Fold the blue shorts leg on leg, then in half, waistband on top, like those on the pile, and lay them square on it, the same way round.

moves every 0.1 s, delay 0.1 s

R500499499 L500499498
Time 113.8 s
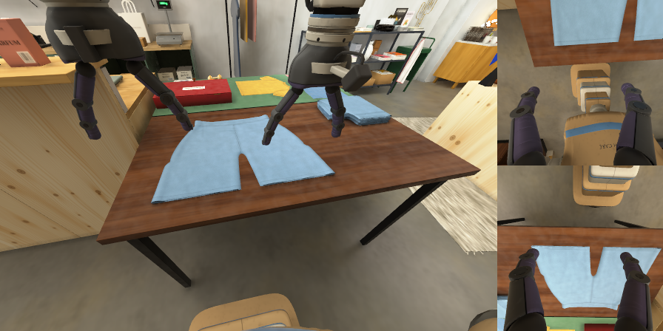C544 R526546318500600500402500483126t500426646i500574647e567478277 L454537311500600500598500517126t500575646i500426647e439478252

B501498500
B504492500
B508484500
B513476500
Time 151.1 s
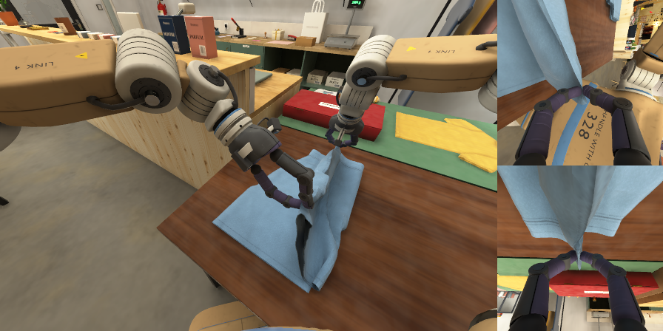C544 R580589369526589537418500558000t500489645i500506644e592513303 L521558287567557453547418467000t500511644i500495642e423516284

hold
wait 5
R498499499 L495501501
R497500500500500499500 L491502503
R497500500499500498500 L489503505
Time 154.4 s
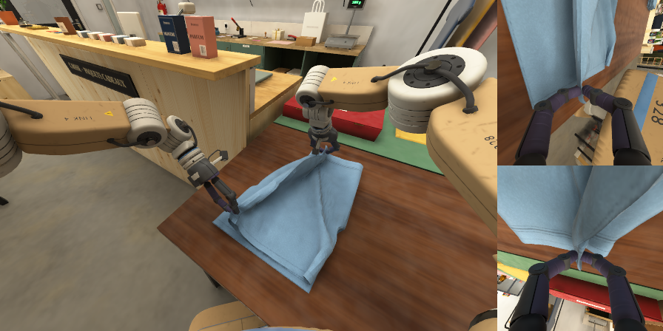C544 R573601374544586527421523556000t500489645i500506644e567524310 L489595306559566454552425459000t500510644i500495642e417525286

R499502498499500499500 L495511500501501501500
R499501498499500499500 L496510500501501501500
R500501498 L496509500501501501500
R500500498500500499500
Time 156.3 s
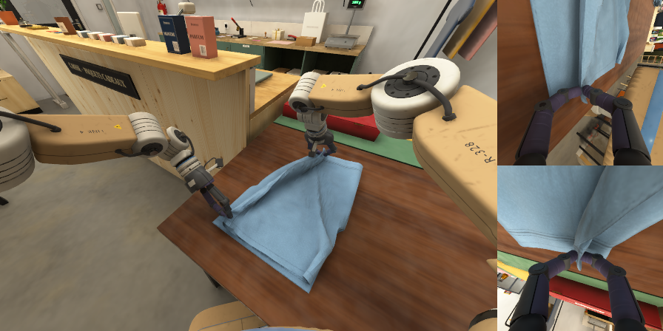C544 R572604373546585525421526556000t500489645i500506644e563527311 L485602307559565452551424459000t500511644i500495642e417530286

R499498498t500509497i500490496 L496497500t500478488i500528482
R499498499t500506498i500493498 L497496500t500483492i500521489
R499498499501499500500t500499500i500503501 L497497500t500485493i500518491
R498498498501499501500t500495501i500508502 L497497500t500490496i500512495
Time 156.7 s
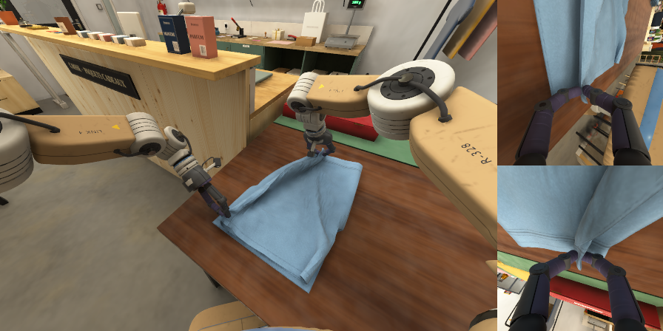C544 R571604374546585525421526556001t500489645i500507645e562527311 L483602307559564452550423460000t500511644i500495642e417530286

R498497498t500493501i500511502 L498496500t500501500i500497501
R499497499t500492501i500511502 L498496499t500508502i500487504
R499497499501500500500t500494500i500507501 L497497499t500509501i500485504
R498498499t500496500i500505500 L497497500t500510501i500485503
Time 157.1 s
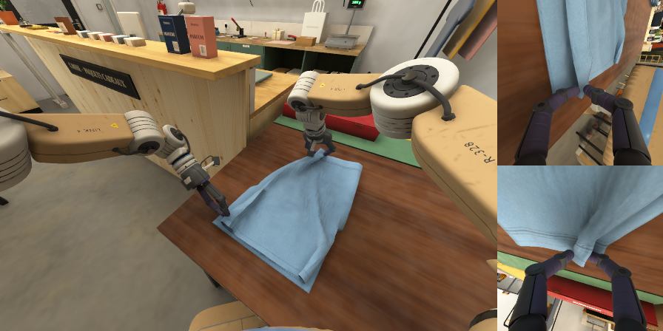C544 R570603374545585526421524556020t500481646i500518647e562527311 L482601308559564452550423460010t500515645i500489645e417530286

R498498499t500496500i500505500 L498496501t500505500i500492501
R499498499501500500500 L498497500t500505500i500494500
R499498498t500495500i500505500 L498497500t500505500i500494500
R498497498501500501500 L498496500t500505500
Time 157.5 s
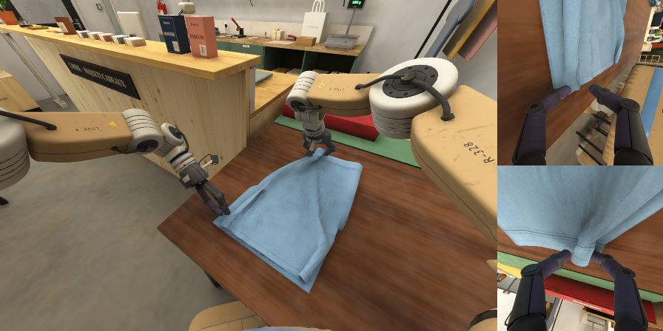C544 R570603375545585528421524556030t500477646i500523647e562527311 L481600309559564452550423460030t500524646i500477647e417530286

R498497499t500497500i500503500 L497496500t500504500i500495500
R496496501502499502500 L493496503
R493495502503498504500t500498500i500502500 L490495506501500500500t500502500i500497500
R492494502504498505500 L489494506t500502500
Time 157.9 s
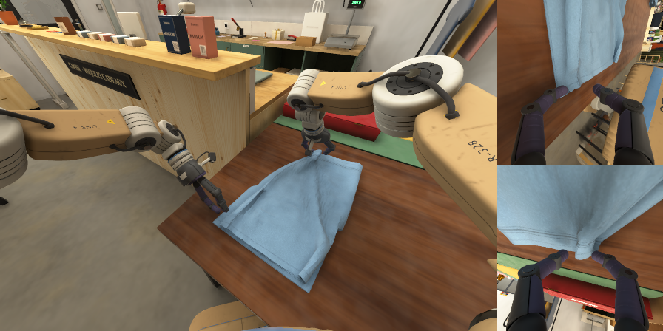C544 R568602376542586530419520556037t500473646i500526647e563526311 L479599310559564452550424460040t500528646i500472647e416529286

R492493502504498505500t500498500i500502500 L489493506501500501500t500502500i500498500
R492494503504498505500 L489493506t500502500
R492494503504498505500t500499500 L489494507501500501500t500502500i500498500
R493494503503498505500i500501500 L489494506t500502500i500498500
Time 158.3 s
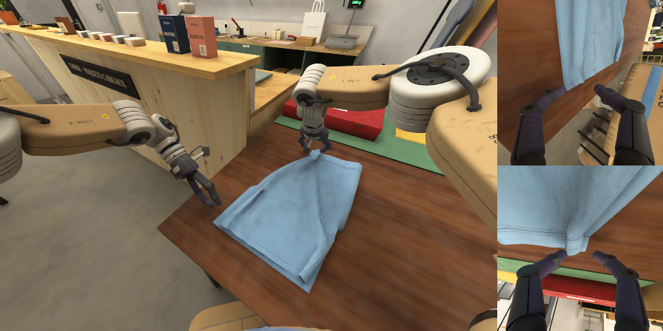C544 R564601378535586536417511554041t500471646i500528647e567523310 L474597314559566453551424459044t500531646i500470647e416528286

R492494503503498505500t500499500i500502500 L488494506t500502500i500497500
R492494503504498505500 L488493507501500501500t500502500
R492492502504498505500t500498500i500502500 L489493506t500502500i500498500
R495487499503499504500 L491489504501500502500i500498500
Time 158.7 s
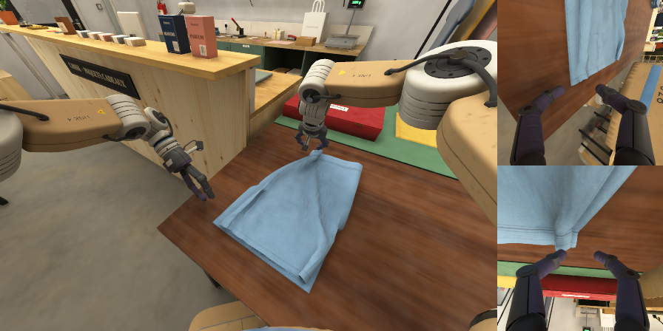C544 R560598380527587542415502552043t500470646i500530647e571522310 L469594318558567453552426458049t500533646i500467647e417527286

R497481496502499503500t500498500i500502500 L493485503502500503500t500502500i500498500
R498477493502498503500 L494482502503500504500
R498478493501498502500t500498500i500502500e506486494 L495482502503500504500t500502500i500498500
R498478494501499502500 L494481503503500504500
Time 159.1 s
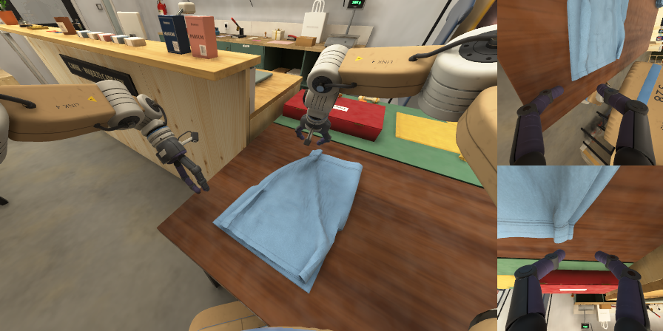C544 R559591379522586545413496550047t500468646i500532647e576517308 L466588320555571456555429455053t500535646i500466647e418523285

R498479494501499502500 L494483502503500503500
R499487495501499502500 L497490500
L499496499
hold
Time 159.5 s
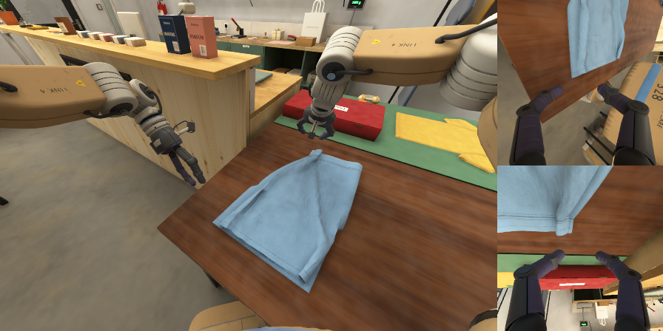C544 R558584377519586547413493548049t500467646i500532647e579512306 L465583322552574458557433453055t500536646i500465647e418518284

R499499499
L500499498500500501500t500501500i500499500
R501499498 L502499497499498502500
R503499498500499501500 L505499496498495503500t500502500i500498500
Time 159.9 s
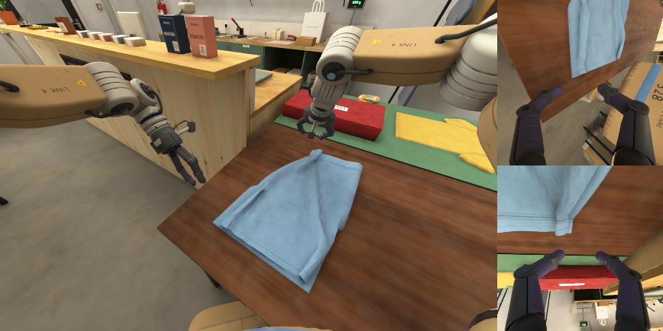C544 R558584377519586547413493548049t500467646i500533647e579512306 L465583322552574458558433454055t500536646i500464647e419518284

R504500498 L507499495496493503500
R504500498501499501500 L508498495496492504500i500498500
R504500498501499501500 L509499495496491504500t500501500
R504499497501499502500 L510499495495491504500t500502500i500498500
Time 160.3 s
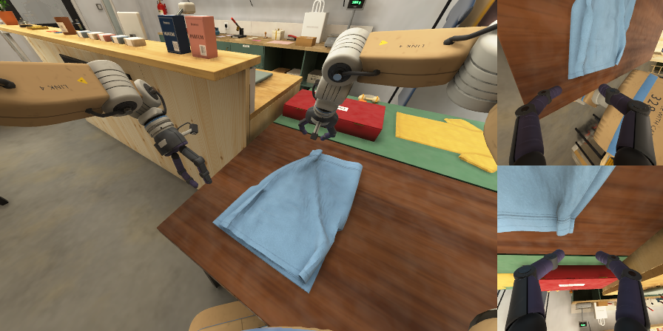C544 R560585377517586547412491547049t500467646i500533647e582512305 L468583320552575459566434464058t500538646i500463647e419517283

R504500497501499502500 L510500495494490505500
R505501498501499501500 L511500495495489506500t500502500i500498500
R505501498501498501500 L511499494495489506500
R505501498501498502500 L511499494494489506500t500502500i500498500
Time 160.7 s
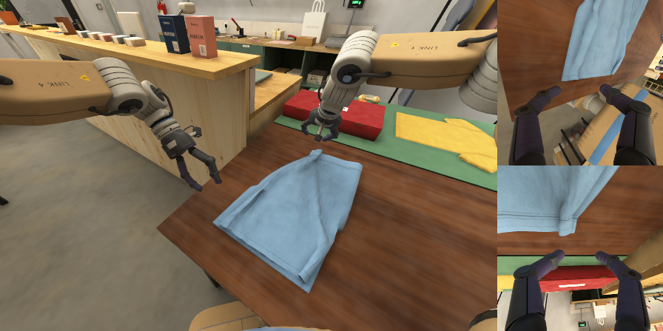C544 R562586377514586549412489546049t500467646i500533647e586513304 L473584319552576461576438480062t500540646i500461647e419516283

R505501498501498502500 L512500494493488506500i500498500
R505501497501499502500 L513501494493487506500t500502500i500497500
R504502497501499502500 L512501494493487507500i500498500
R504502498501498502500 L512501494493487507500t500502500i500498500
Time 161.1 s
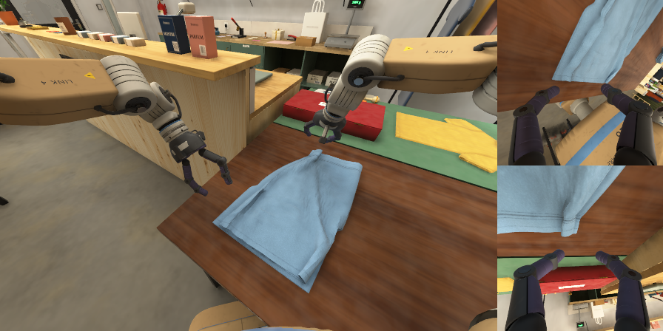C544 R564587376510586550411485543049t500467646i500533647e592514303 L478584317552577463583445501066t500542646i500459647e420516283

R504502498501498502500 L513501493493486507500i500498500e509507503
R504502497501498502500 L513501493493486507500t500503500i500497500e509507503
R504502497501498502500 L512502493493487507500i500498500
R504503497501498502500 L512502494493487507500t500502500i500498500
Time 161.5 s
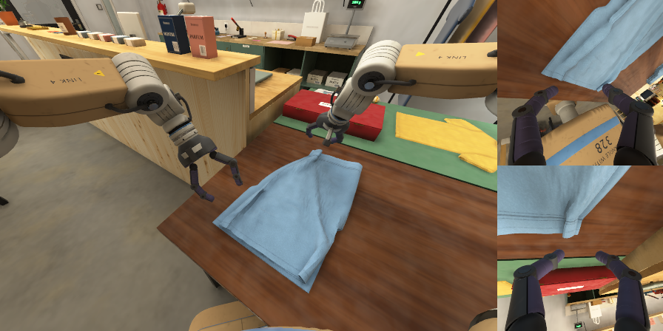C544 R566589376506585552410482540049t500467646i500533647e596516302 L484585315551579465586456525071t500544646i500456647e423518284

R503503498501499502500 L512503494493486507500
R502503498 L512505494493486507500t500502500i500498500
R502502498 L511506494493487506500i500498500
R502502498 L511507495493487506500t500502500i500497500
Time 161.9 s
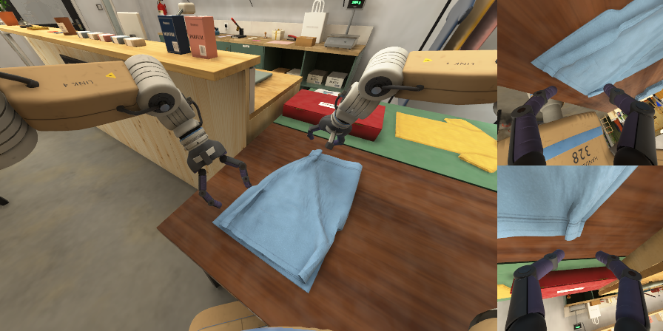C544 R567591376504585553410480539049t500467646i500533647e600517301 L489588313549581467583469546075t500546646i500455647e425520285

R502503498 L511508495493488506500i500498500
R502503498 L510509494494488506500t500502500i500498500
R501503498 L509510494494488506500
R500503498 L508509495494489506500t500502500i500498500
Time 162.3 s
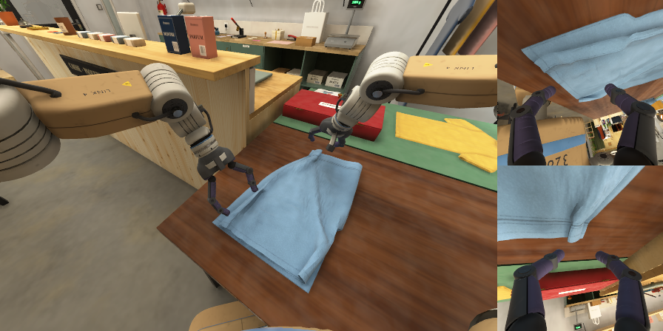C544 R568593376504585553410480539049t500467646i500533647e601518300 L494592312547582468575482564079t500548646i500453647e428523286

R501503498 L508509496495490505500
R501503498 L507508496496491505500
R500502498 L506508496496492504500t500501500i500499500
R500502498 L506507496496492504500i500499500
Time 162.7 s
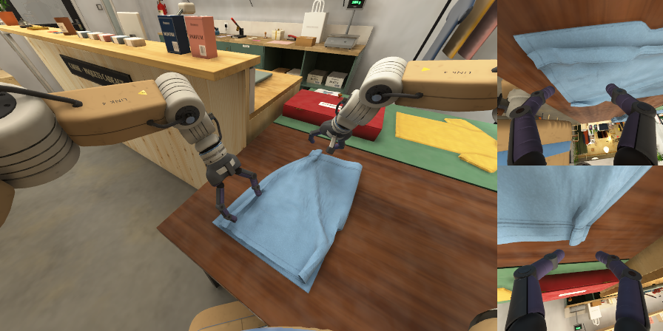C544 R569595375504585553410480539049t500467646i500533647e602520300 L498596311545583468566493575082t500549646i500451647e432527287

R500501498 L505506496496493504500
R500502498 L504506496497494503500i500499500
R500505498 L502508497
R499508498 L500509497
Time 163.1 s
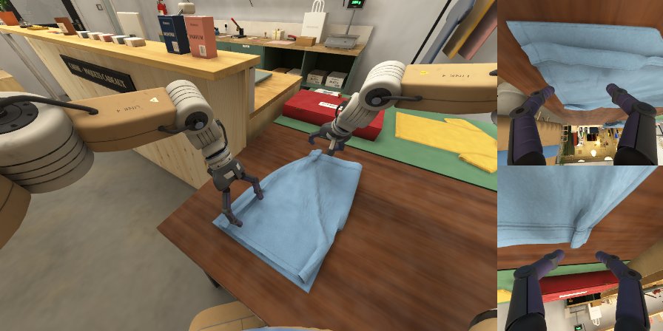C544 R569597375504585553410480539049t500467646i500533647e602520300 L500600310544584468558500581083t500550646i500451647e435529287

R499509499 L499510498500500500500
R499508499 L499509498
R499507499 L499508498
R500506498 L499507498
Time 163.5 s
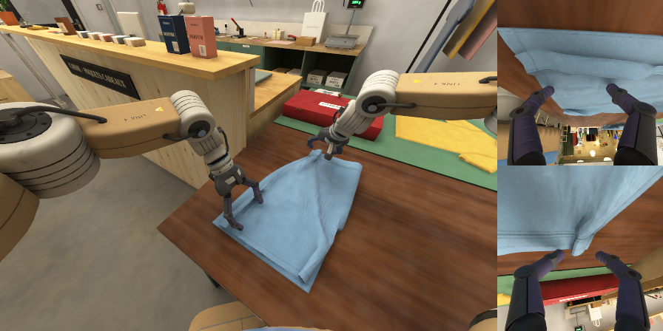C544 R569601375504585553410480539049t500467646i500533647e602523301 L500604310544584468558501581083t500550646i500450647e435532288

R500505498 L499505498
R499503499 L499504498
R499500499
hold
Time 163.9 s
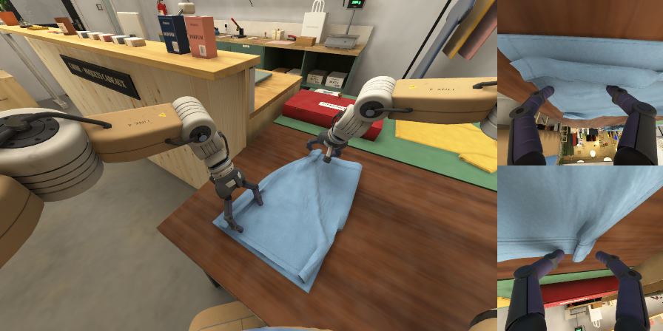C544 R569604375504585553410480539049t500467646i500533647e602524302 L500607310544584468558500581083t500550646i500450647e435534288

hold
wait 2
R498498499
Re496497501
R499498499
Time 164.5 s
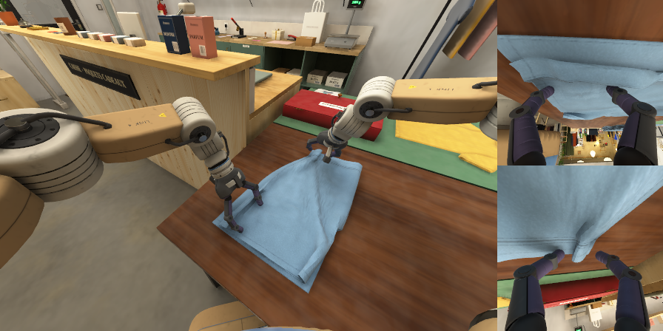C544 R569604375504585553410480539049t500467646i500533647e602524302 L500607310544584468558500581083t500550646i500450647e435534288

hold
hold
R498499500 L499500498
R496500501 L498501498
R494500502 L497500499
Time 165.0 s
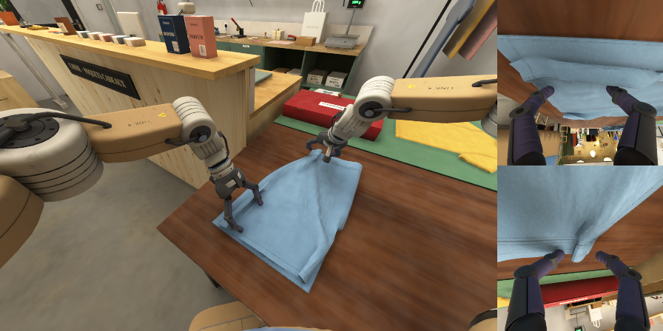C544 R569603376504585553410480539049t500467646i500533647e601523302 L500607310544584468558500581083t500550646i500450647e435534288

R492499503 L497499499
R492498504 L497499499
R492498504 L496499499
R492498503 L496499500
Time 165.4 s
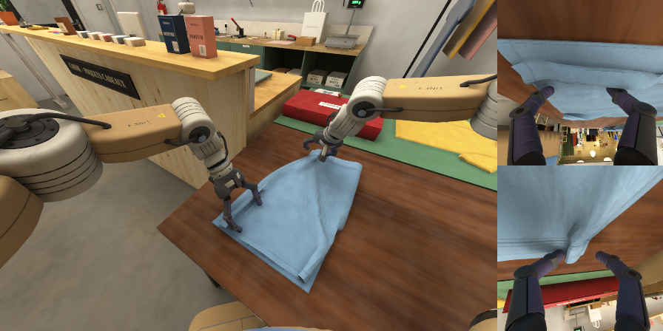C544 R566604377504585553410480539049t500467646i500533647e598524304 L500607310544584468558500581083t500550646i500450647e435534288

R492498503 L496499500t500501500
R492498504 L497499499
R492498504 L496499499t500501501
R493498503 L496499499i500499500
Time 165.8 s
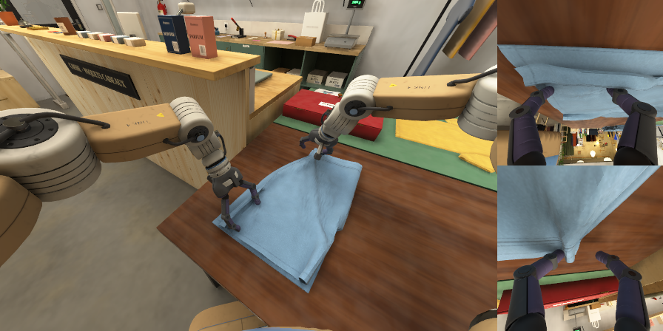C544 R563604380504585553410480539050t500467646i500533647e594524305 L498607311544584468558500581084t500551646i500450647e435534288

R492498503t500501500 L496499500
R492498504 L496499500
R492498504 L496499499t500499500
R493498503 L496499499
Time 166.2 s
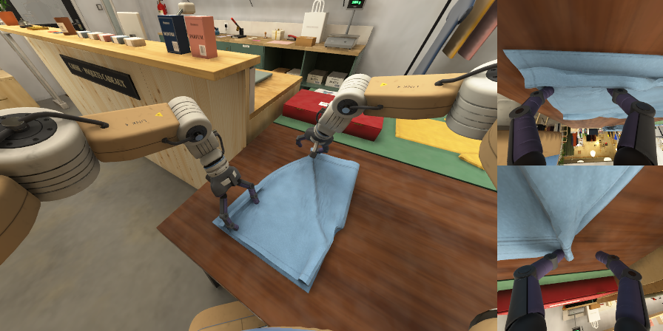C544 R560604382504585553410480539049t500467646i500533647e591525307 L497607312544584468558500581085t500551647i500450647e434534288

R492498503 L496499500t500499499
R492498504 L496499500
R492498504t500501499 L497499499
R492498503 L497499499
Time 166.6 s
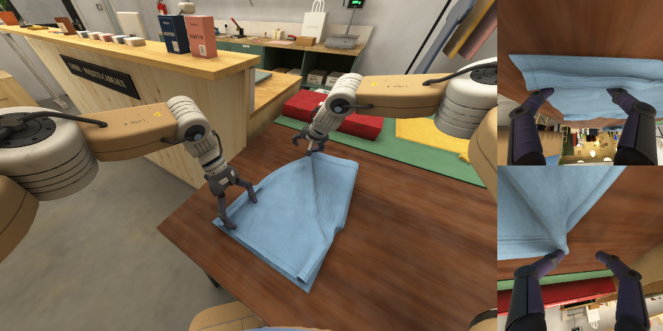C544 R557604384504585553410480539049t500467646i500533647e587525308 L496607312544584468558500581084t500551646i500450647e434534288

R493498502t500499500 L497499499
R495498501t500499501
L498499498
hold
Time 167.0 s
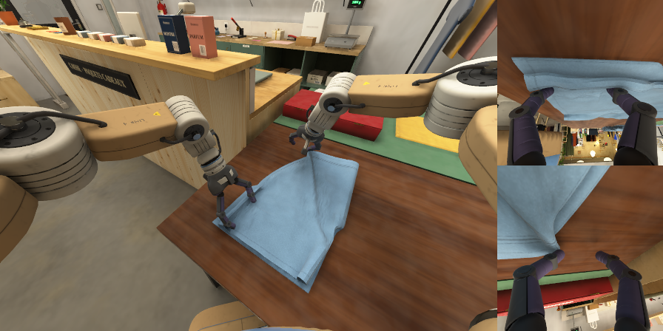C544 R554604386504585553410480539049t500467646i500533647e584526309 L495607313544584468558500581084t500550646i500450647e434534288

hold
Li500501500
R500497499
R499494499 L497499499
R499492499 L496499500
